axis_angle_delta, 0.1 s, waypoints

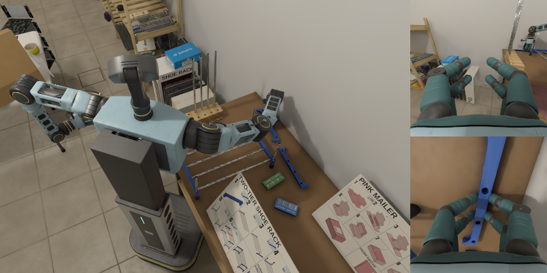R 560 -433 15, 0 0 -100, 70 -72 0, 13, tips 19 -7 130, 19 22 131, -19 16 131, -19 -14 131. L 226 417 179, 87 -50 1, -50 -87 -1, 26, tips 19 21 131, 19 -21 131, -19 -21 131, -19 21 131. Base. Camera -509 -432 1273, 56 20 -81, 33 -95 -1

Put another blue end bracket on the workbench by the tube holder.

right position: 0.0 0.0 0.0; rotation: 0.89 0.09 0.44 0.3; gripper: 0.0; thumb: 0.0 1.0 -0.4; index: 0.0 -1.5 -0.5; middle: 0.0 -1.7 -0.7; ring: 0.0 1.5 -0.7
left position: 0.0 0.0 0.0; rotation: 0.34 0.94 0.06 0.3; gripper: 2.6; thumb: 0.0 0.0 0.0; index: 0.0 0.0 0.0; middle: 0.0 0.0 0.0; ring: 0.0 0.0 0.0
base: 0.0 0.0 0.0
